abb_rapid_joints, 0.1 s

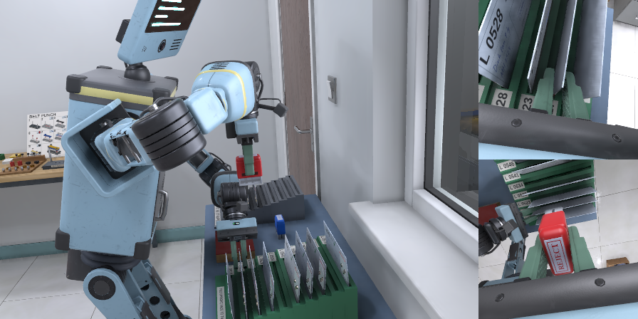R joints 131 65 -93 131 112 -97 -112, 321 -269 371, 0 2 -100, 0 -100 -2, 26. L joints 52 8 -79 103 -136 56 -7, 282 -179 75, 0 -71 -71, -100 0 1, 12. Torso joints 488. Base. Camera 260 -1280 681, 4 96 -27, 99 -6 -8
T_ROB_R: MoveAbsJ [131.3,65.1,-93.5,131.3,112.5,-97.1,-112.3], vmax, fine, tool0;
T_ROB_R: g_MoveTo 26.2;
T_ROB_L: MoveAbsJ [51.7,8.1,-78.7,103.3,-136.2,56.3,-6.6], vmax, fine, tool0;
T_ROB_L: g_MoveTo 12.3;
Set_torso [488.3];
Set_base [0.0,0.0,0.0];

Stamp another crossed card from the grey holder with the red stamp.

T_ROB_R: g_MoveTo 0.0;
T_ROB_L: MoveAbsJ [51.9,8.8,-78.4,104.5,-136.0,56.9,-6.2], vmax, fine, tool0;
